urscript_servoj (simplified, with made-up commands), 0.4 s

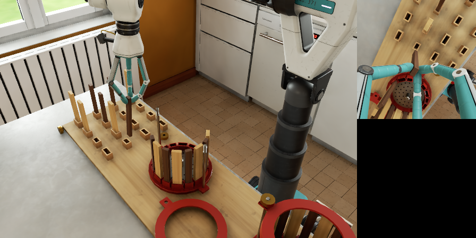R joints 114 53 -113 97 -80 80 41, 541 -240 1097, 10 0 -99, -99 0 -10, 3, tips 0 -13 198, 3 4 197, -4 4 197. Torso joints 438. Base. Camera 906 454 1635, -48 -61 -62, -78 63 -2
servoj([1.9935, 0.9174, -1.9767, 1.6888, -1.4050, 1.4008, 0.7169])
rq_move(251)
set_thumb([0.000, -0.013, 0.198])
set_index([0.003, 0.004, 0.197])
set_middle([-0.004, 0.004, 0.197])
set_torso([0.438])
set_base([0.000, 0.000, 0.0000])

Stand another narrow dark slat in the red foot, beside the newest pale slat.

servoj([1.9878, 0.7208, -1.9462, 1.7175, -1.3164, 1.4125, 1.1220])
rq_move(201)
set_thumb([0.000, 0.016, 0.186])
set_index([-0.027, -0.015, 0.179])
set_middle([0.024, -0.014, 0.180])
set_base([0.000, 0.000, -0.0001])
